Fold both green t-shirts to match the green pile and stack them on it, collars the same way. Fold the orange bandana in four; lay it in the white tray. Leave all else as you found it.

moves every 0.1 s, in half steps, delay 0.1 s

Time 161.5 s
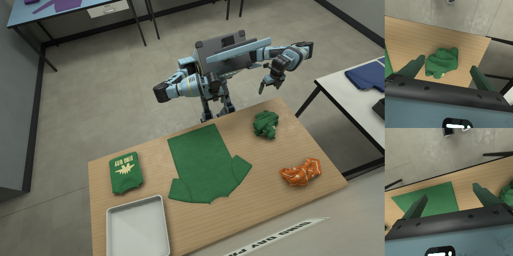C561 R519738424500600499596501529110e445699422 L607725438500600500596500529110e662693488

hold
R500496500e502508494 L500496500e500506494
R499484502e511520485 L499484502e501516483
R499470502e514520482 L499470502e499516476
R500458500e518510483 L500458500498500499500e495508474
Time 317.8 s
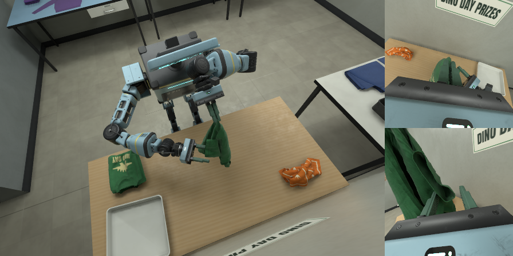C561 R509694320597492478478500402050e383701358 L516651339532557424408500461004e556651422

hold
R500500500499498502497
hold
hold
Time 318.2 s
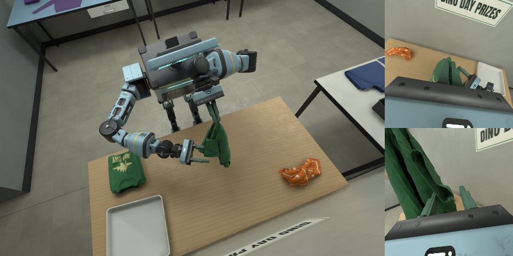C561 R509694320598493481481500402047e383696358 L516651339531557424408500461004e556651422

hold
hold
hold
hold
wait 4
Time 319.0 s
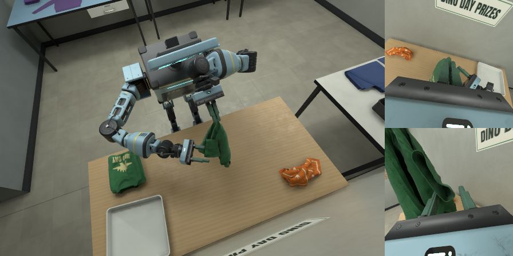C561 R509694320598493481481500402047e383696358 L516651339531557424408500461004e557651422

R500500500500500500489
R504496500
R507494499500500500481
R507494499
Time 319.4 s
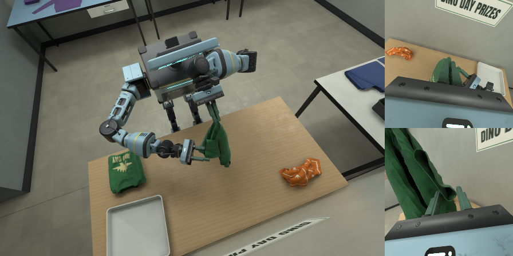C561 R510693320598493481481500402022e384696358 L516651339531557424408500461004e557651422

R507496499
hold
hold
R500500500500500500490
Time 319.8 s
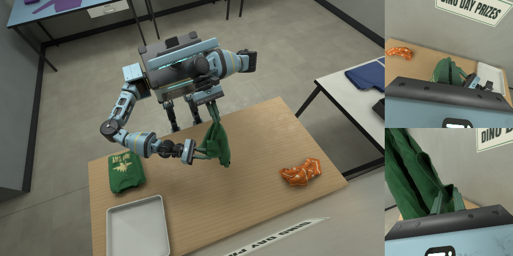C561 R511693320598493481481500402020e385695357 L516651339531557424408500461004e557651422

R500500500500500500490
R500500500500500500495
R500500500500500500495
hold
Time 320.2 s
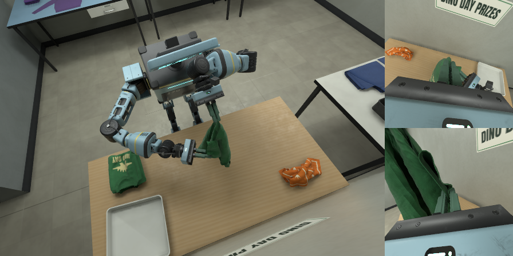C561 R511693320598493481481500402003e385695357 L516651339531557424408500461004e557651422

hold
hold
hold
hold
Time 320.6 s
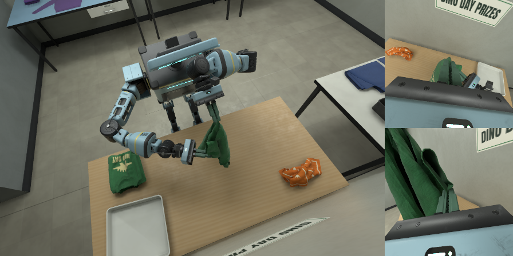C561 R511693320598493481481500402003e385695357 L516651339531557424408500461004e557651422

hold
hold
hold
hold
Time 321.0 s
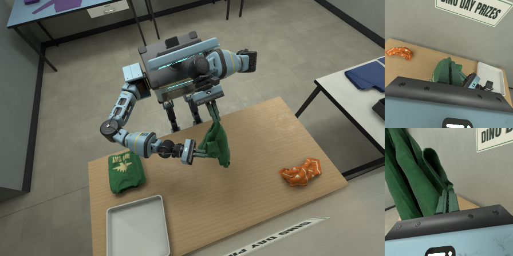C561 R511693320598493481481500402003e385695357 L516651339531557424408500461004e557651422

hold
hold
hold
hold
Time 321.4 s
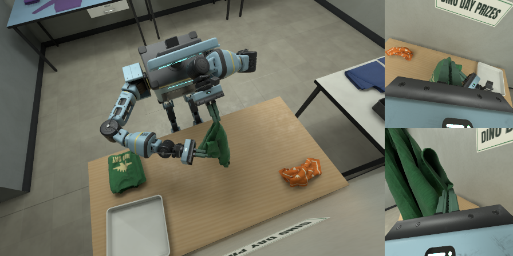C561 R511693320598493481481500402003e385695357 L516651339531557424408500461004e557651422

hold
hold
hold
hold
hold
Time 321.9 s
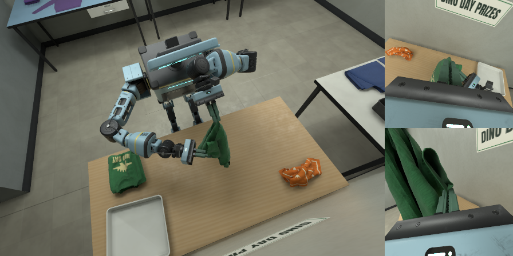C561 R511693320598493481481500402003e385695357 L516651339531557424408500461004e557651422

hold
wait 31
R490490498506500502500 L501496503498500499500
R479480498510500506500 L502494505496502498500
R473472497511502509500 L504492510496504498500
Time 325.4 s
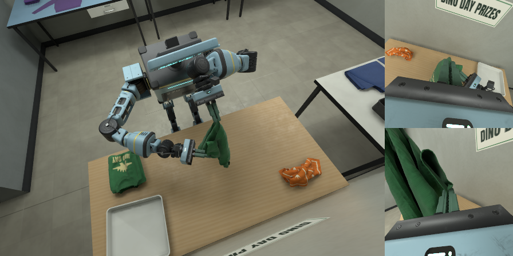C561 R509691320598496481481503402003e383690358 L516650340531556424407500462004e557651422

R471470497513502510500 L506492511496504498500
R469468496515500511500 L507492509496506498500
R466464494517500511500 L505490509496506498500
R465458496518502514500 L509488510496506498500
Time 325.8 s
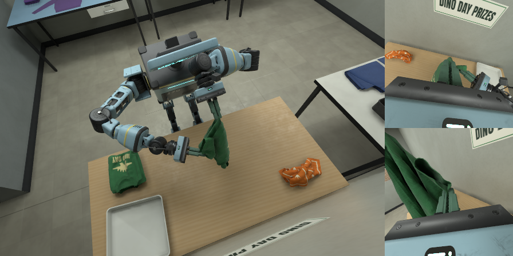C561 R502684319598506480480513403003e380669364 L517648342529554421406500466004e561651424

R468452498520502515500e510386554 L508488512494506498500
R475446503524504516500e519394558 L512488514494508498500
R482444506525504517500e526406558 L512488512494510498500
R491448507522506514500e519436543 L511488511496508500500
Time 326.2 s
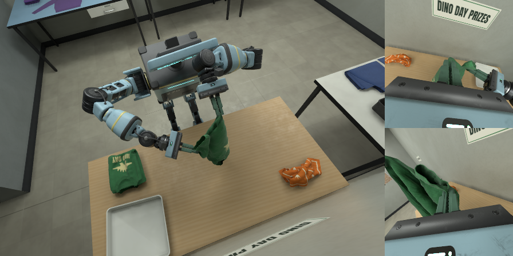C561 R496673319596520481476526407003e383646376 L520646345525550417404500472004e565652427

R495456507521506511500e504474521 L508490508497508501500
R498460506520506508500e493496506 L507492505498508499500
R498458506521508507500e491502501 L507494505500508500500
R499454508521508507500e495500502 L510490508500508500500
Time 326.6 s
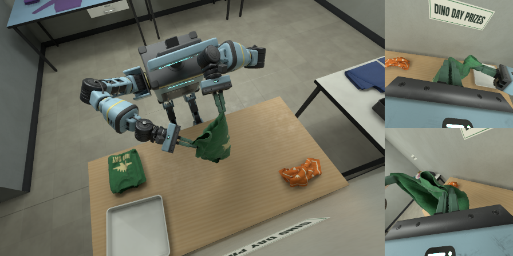C561 R495662321593531479468539414003e383643379 L522643346519549415402500478004e569653430

R498456510520508508500e501498503 L511492511498508499500
R497450512524510510500e507494503 L511490511498510499500
R495442511528512511500e516490504 L511488509498512499500
R495442511528510511500e522488505 L512490507500512500500
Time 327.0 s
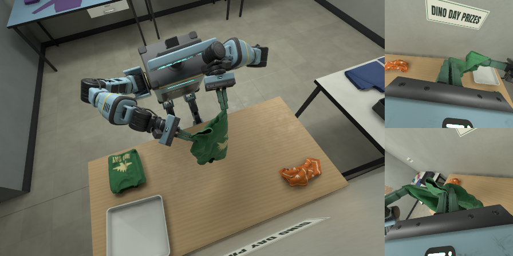C561 R494650323588543479458551425003e385642379 L524641349512548413401500486004e573654432

R497448512526510511500e526486504 L514492508500510500500
R499452513522508509500e528486505 L512490507498508499500
R499456513520508508500e529488503 L510492508498508499500
R497460512518506508500e530492501 L508494506500508500500
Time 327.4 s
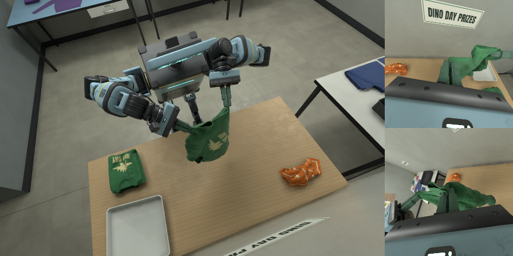C561 R494641325584551481450558436003e391639380 L526640350507547412400500492004e577656435

R498464510515506506500e528496501 L507494503499506502500
R501468509513506505500e529498499 L507494503499506502500
R501470507513504505500e529500497 L507494505498506499500
R500482504507502503500
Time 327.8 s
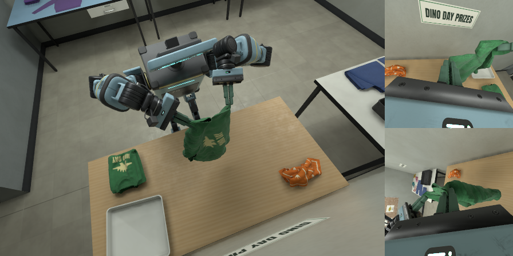C561 R494633327580557484445563445003e397638380 L528638351503547412400500497004e579657436

R499494502
hold
hold
hold
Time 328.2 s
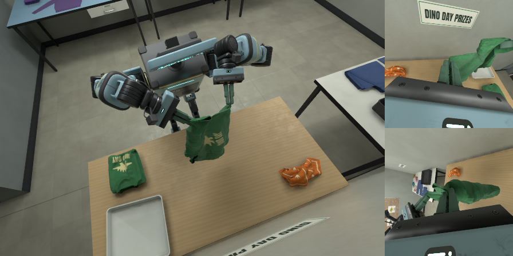C561 R493633328580557484444563445003e397638380 L528638351503547412400500497004e579657436

hold
hold
hold
hold
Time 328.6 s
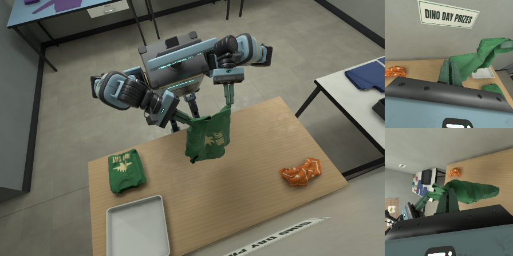C561 R493633328580557484445563445003e397638380 L528638351503547412400500497004e579657436

hold
R500498500502502501500 L502500501500500500509
Re502506494 L502500501500500500523
R500496500503502499500
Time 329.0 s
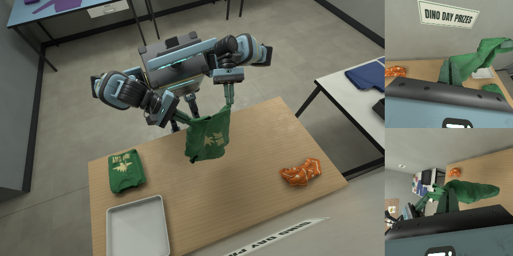C561 R493633328580558484444563446003e398638380 L528638351503547412400500497004e579657436

R498494499 L502500501500500500539
R499490502503502499500e504504495 L503500503
R500486504504502500500e509504495 L504500506500500500528
R500484504505502498500e510500498 L511500511500504500500
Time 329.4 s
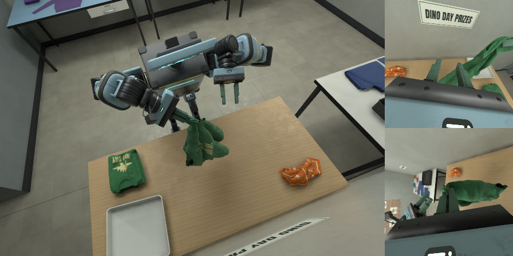C561 R493631328580557484443564448003e399639379 L529638352503546411400500497050e579657437

R500478506507504499500e510498502 L518502520500510500508
R498470510507506499500e514496502 L532506537502512501500
R498462514509506499500e522494505 L546506551500514500509
R497458518510506498500e524494505 L555508560500516500500
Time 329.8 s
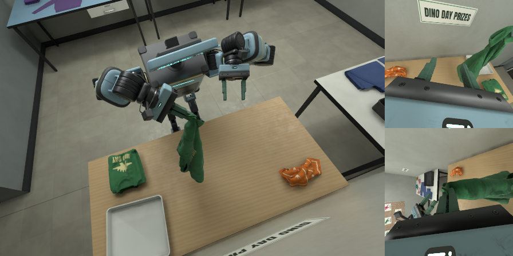C561 R493625330580558484442568454003e402638379 L535639359495547412400500505067e587662444

R495456517510508498500e523492507 L555510562500516500500e549534566
R496464514510508498500e521492507 L541516552500516500500
R497472512508506497500e516492504 L530524543497518501500
R496478509507504499500e515494506 L526542537495522502500
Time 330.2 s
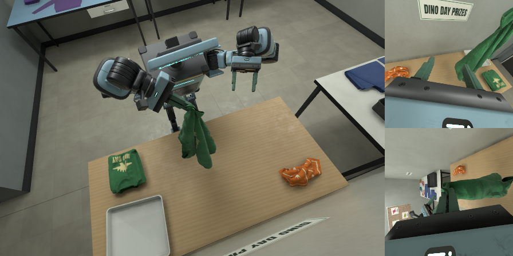C561 R492617333580557484441572462003e406637381 L545643371484545412402500518067e597670457

R497480507507504499500e517494507 L524556536495522502500
R498480510507504499500 L521572537495522502500
R498482510507506499500 L518586535495522502500
R496482509507506499500 L516596530495524502500
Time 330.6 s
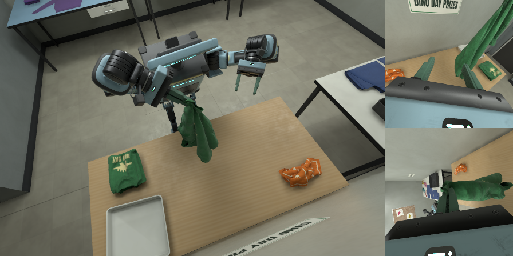C561 R491612335580557484441574469003e409635383 L550658379469541414406499534067e604685473

R499486508507504499500 L513598527495524502500
R499488508507504499500 L508598523494522504500
R498490506507506499500 L504594517494522504500
R496492505505504498500 L500588511495520502500
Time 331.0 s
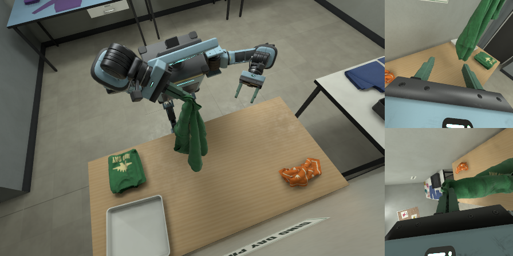C561 R491610337580557484440576475003e411634385 L552679384453536419413499550067e605695492

R498496506504502500500 L496580505492518503500
R498496506 L491574501494516504500
L489568500494512504500
R498496504 L484564498493510506500
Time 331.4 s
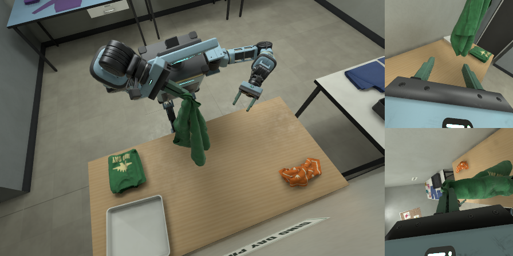C561 R490609338580558484440577477003e411634385 L550697384443529423420500560067e604697499

R498498506e494504493 L480560496493510506500
R498498506e494504493 L478556495494510504500
R499498502 L479554493494510504500
R499498502 L477552493496508505500
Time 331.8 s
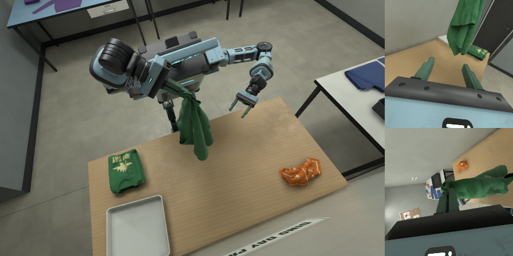C561 R490608339580558484440577477003e411634385 L546708383437524426424499565067e604700498

L476546495495508502500
R499498502 L474542494495508502500
R499498502 L475542492496506505503
R498500504 L475542492497506503500
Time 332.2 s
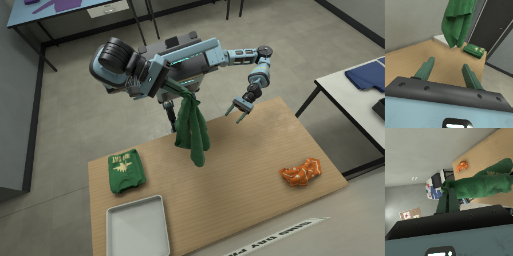C561 R490608339580558484440577477003e411634385 L540719381432519429428500569070e604705493

L477536493497506503500e500520478
L485522494
hold
hold
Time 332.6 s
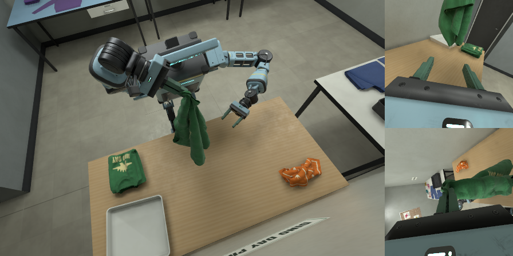C561 R490608339580558484440577477003e410634385 L537723380430517430429500571070e604708490

hold
hold
hold
hold
